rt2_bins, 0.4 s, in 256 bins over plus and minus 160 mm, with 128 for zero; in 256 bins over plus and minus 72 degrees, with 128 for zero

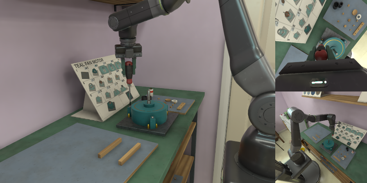R 592 -179 227, 9 -16 -98, -84 -55 1, 33. Base. Camera 187 648 403, 39 -88 -28, -92 -40 -3

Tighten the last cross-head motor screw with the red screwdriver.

0 130 130 128 128 128 216 202 128 128 128
